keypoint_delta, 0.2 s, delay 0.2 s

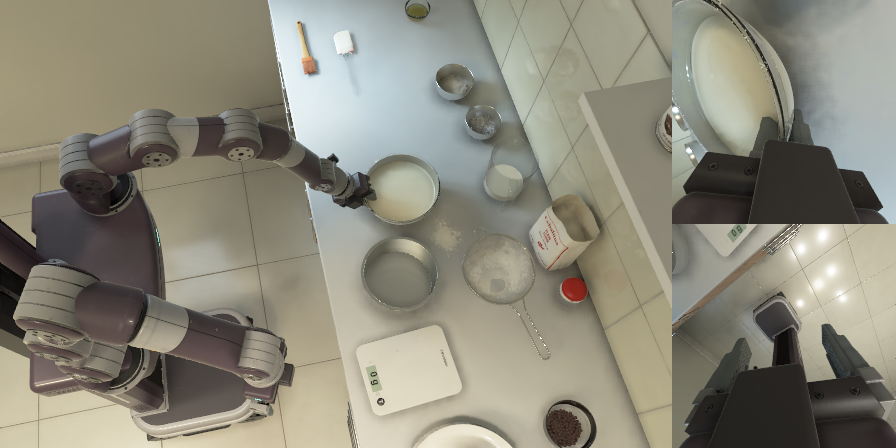R -130 1090 189, 0 100 0, -19 0 -98, 94. L 77 1423 720, 58 81 10, -79 59 -14, 19. Camera 2351, -1 91 42, 100 1 0

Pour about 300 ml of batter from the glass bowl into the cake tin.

R500500500 L502487501509493502497500500
